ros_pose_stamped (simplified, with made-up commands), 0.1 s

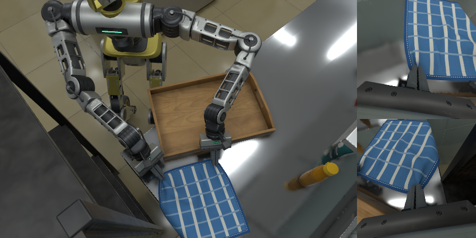R 588 216 17, 43 51 -75, 77 -64 1, 2. L 518 418 17, 57 11 -81, 18 -98 -1, 2. Camera 778 296 962, -41 -3 -91, -7 100 0
right_pose: {position: {x: 0.5878, y: 0.2157, z: 0.0168}, orientation: {x: -0.847, y: -0.395, z: -0.324, w: 0.148}}
right_gripper: {position: 0.0017}
left_pose: {position: {x: 0.5177, y: 0.4176, z: 0.0168}, orientation: {x: -0.948, y: -0.083, z: -0.305, w: 0.029}}
left_gripper: {position: 0.0018}

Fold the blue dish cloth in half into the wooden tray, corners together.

right_pose: {position: {x: 0.5877, y: 0.2153, z: 0.0109}, orientation: {x: -0.849, y: -0.395, z: -0.318, w: 0.147}}
right_gripper: {position: 0.0000}
left_pose: {position: {x: 0.5175, y: 0.4172, z: 0.0118}, orientation: {x: -0.950, y: -0.083, z: -0.299, w: 0.028}}
left_gripper: {position: 0.0000}
